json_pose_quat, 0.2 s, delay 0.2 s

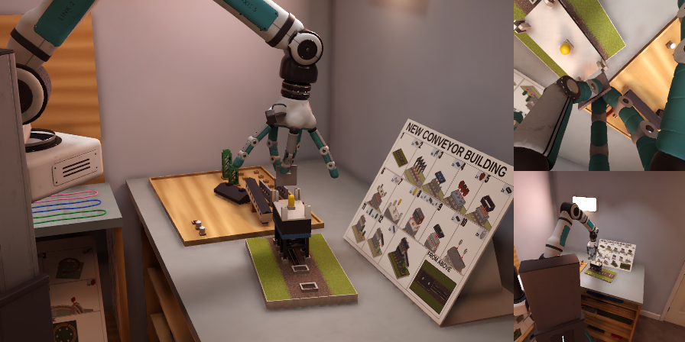R 404 -387 190, -12 12 -99, 77 64 -1, 3, tips 0 -8 146, 101 -33 138, 7 8 147, -6 8 148, -102 -33 138. Base. Camera -912 -1141 661, 81 50 -30, 52 -85 -2
{"arm": {"position": [0.404, -0.387, 0.190], "rotation": [0.078, -0.426, -0.901, -0.030], "gripper": 0.003, "thumb": [0.000, -0.008, 0.146], "index": [0.101, -0.033, 0.138], "middle": [0.007, 0.008, 0.147], "ring": [-0.006, 0.008, 0.148], "little": [-0.102, -0.033, 0.138]}, "base": [0.000, 0.000, 0.000]}

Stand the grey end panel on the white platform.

{"arm": {"position": [0.404, -0.387, 0.188], "rotation": [0.079, -0.426, -0.901, -0.029], "gripper": 0.000, "thumb": [0.000, -0.006, 0.145], "middle": [0.002, 0.004, 0.145], "ring": [-0.003, 0.005, 0.145], "little": [-0.101, -0.033, 0.138]}}
